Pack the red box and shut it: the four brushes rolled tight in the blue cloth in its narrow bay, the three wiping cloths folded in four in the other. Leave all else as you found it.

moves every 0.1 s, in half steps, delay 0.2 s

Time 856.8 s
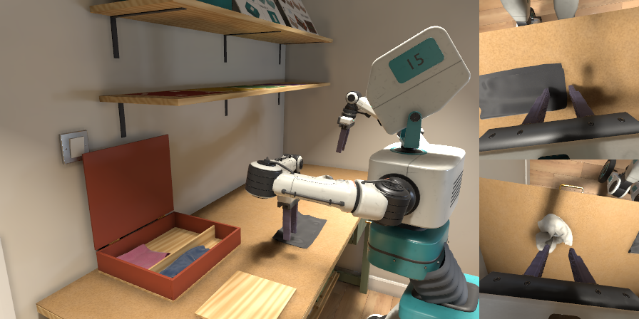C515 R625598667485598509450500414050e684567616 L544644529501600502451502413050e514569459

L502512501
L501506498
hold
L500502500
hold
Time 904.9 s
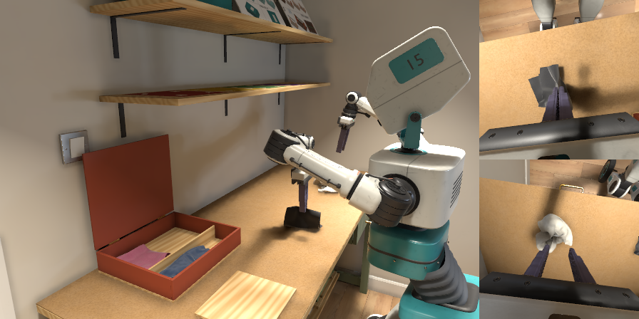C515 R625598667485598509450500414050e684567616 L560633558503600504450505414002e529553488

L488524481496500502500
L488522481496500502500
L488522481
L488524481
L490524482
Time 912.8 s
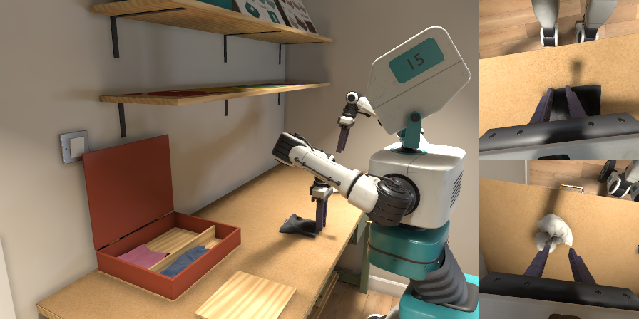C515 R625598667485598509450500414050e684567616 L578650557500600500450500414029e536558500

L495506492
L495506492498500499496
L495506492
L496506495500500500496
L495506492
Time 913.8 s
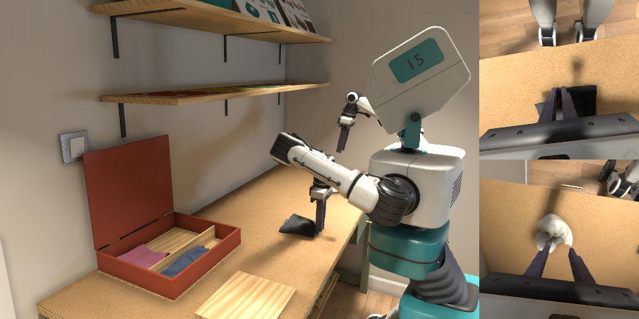C515 R625598667485598509450500414050e684567616 L576650555500600501449501414009e534557497

hold
L498506499500500500497
hold
hold
hold
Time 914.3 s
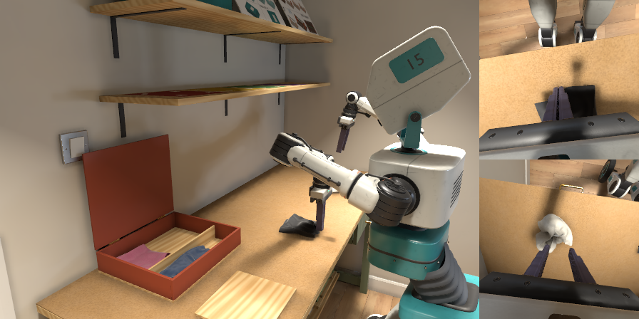C515 R625598667485598509450500414050e684567616 L576650554500600501449501414002e534557497

hold
L498506499500500500505
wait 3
L498504499
hold
hold
R495504490498500499500 L497498498498500499500
R490508479 L496488500
R484512469499500497500 L494476501498498499500
R481514459498500496500 L493468500
R477516454 L488468500500504500500
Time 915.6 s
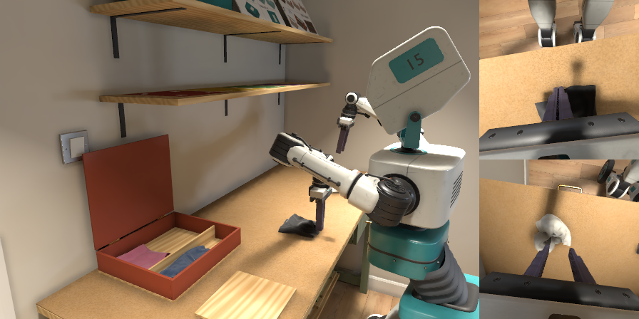C515 R623599665485599509450500414050e684568616 L576649554500600500449500414002e534557497

R477516454498500496497 L485472498500510500500
R478516456498500496500 L484476499499516502500
R478516453497500498500 L481478497497518501500
R478516453497500498500 L479478499498518499500
R477514454497500498500 L481478497500518500500
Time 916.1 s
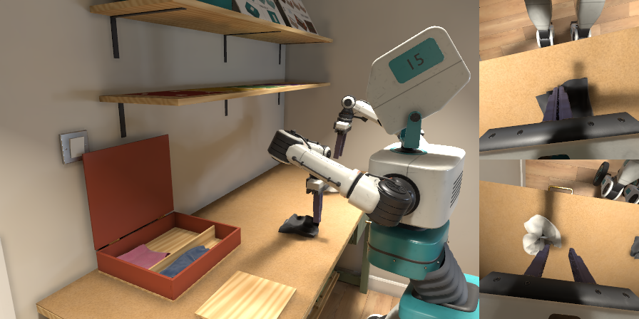C515 R618603653489599508449501414050e685569617 L572641554500600500444500417002e532554494

R477514454496498495500 L481480497500518500500
R478516456e489498502 L481480497500518500500
R478516456497500498500e492498502 L479478499500518500500
R477516454497500498497e490494501 L479478499500518500500
R477516454498500496500e485498502 L482480498500518500500
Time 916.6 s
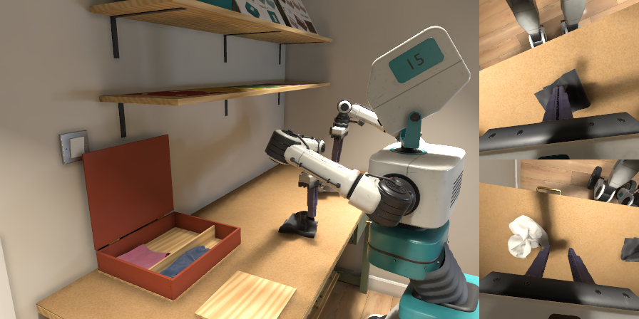C515 R611607640492600505450501413047e683570617 L567635553501600499431500428002e530554490

R478516456498500496500 L481480497499518502500
R480518454 L481480497500518500500
R478518456497500498500 L481486497500520500500e494494487
R478516456 L479492496500518500500
R478518456497500498500 L479494496500518500500
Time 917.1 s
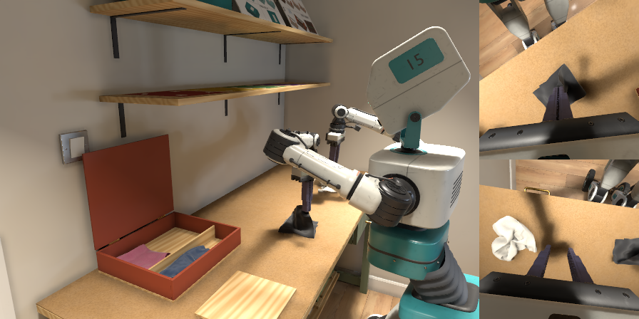C515 R605612628495600504450501414044e679570618 L562629553500600499419500441002e528553487

R478518456 L479496496500518500500
R478518456499500497497 L477496495500518500500
R478518456499500497500 L478496493500518500500
R478518456497500498500 L478496493500518500500
R478518456497500498500 L479496496499518502500
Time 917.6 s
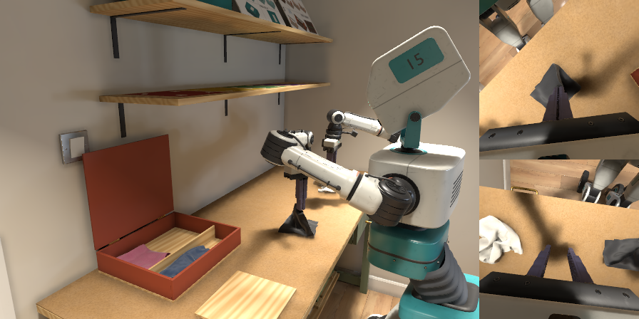C515 R599616616497600502449500414044e673570619 L556627552500600499410500456002e526553483

R478518456e472494499 L479494496499518502500
R478518456499500497500 L480494494500518500500
R478516456 L480496494502518501500
R477520454498500499500 L479496496502520501500
R477522457 L479496496500518500500
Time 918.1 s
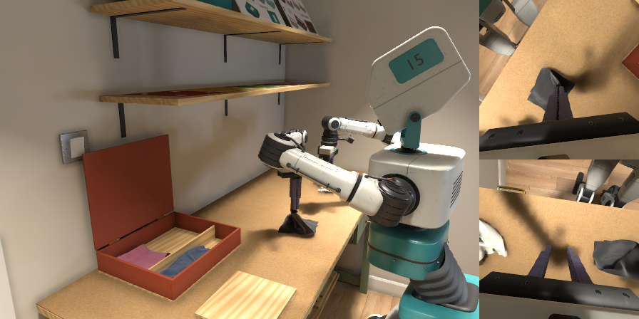C515 R593621604500600501449501414041e665570619 L550626550500600499404500472002e524555481

R479522458 L477496495500518500500
R479524458 L478496493500518500500e495500490
R479524458 L480496494500518500500e496496491
R479524458 L479496496500518500500
R477524457 L479496496500518500500
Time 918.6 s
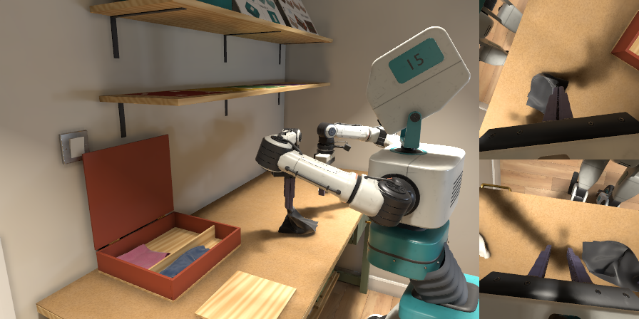C515 R587627592500600500449501414041e656571618 L544625549500600500401500490002e522556477

R479522458 L479496496500518500500
R483518468 L482496495500514500500
R488514478 L488496497500510500500
R494506487 L494498498499506502500
hold
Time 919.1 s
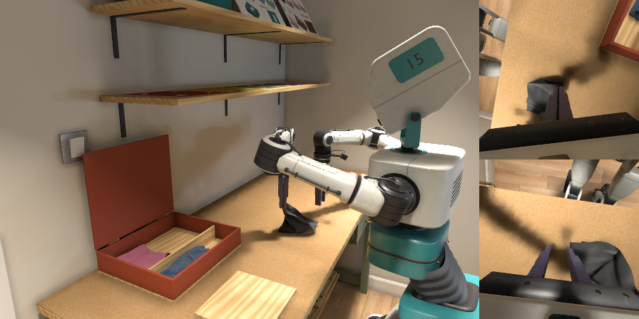C515 R581633581500600501449501414041e647573616 L538624548500600500400500506002e521556475

hold
hold
hold
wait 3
R498506499498496499500
R496512495498494499497
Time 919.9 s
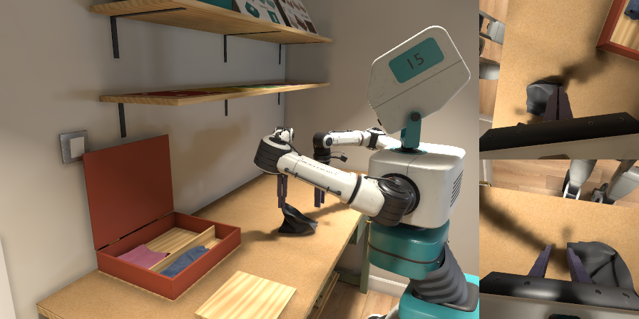C515 R581634579500600500449500414041e646573616 L538624548499600499400499508002e521556475

R493520489500492500500
R492524486502488501500
R491526485500488500500
R491526485500488500496
R491528487500488500500
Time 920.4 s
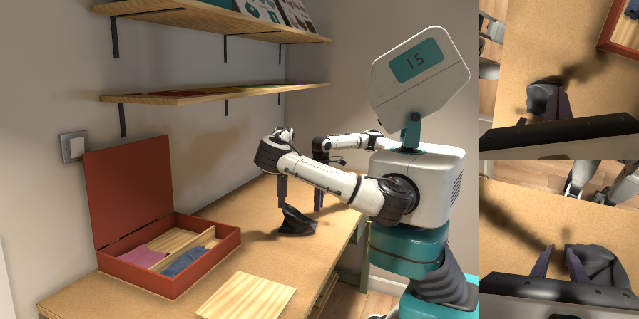C515 R579639577500600500456500410038e644575616 L538624548499600499400499508002e521556475

R492528486500488500500
R491526485500488500500e484506495
R490524486500488500497e487504494
R493520489499490502500 Le501502498
R495514492499492502500
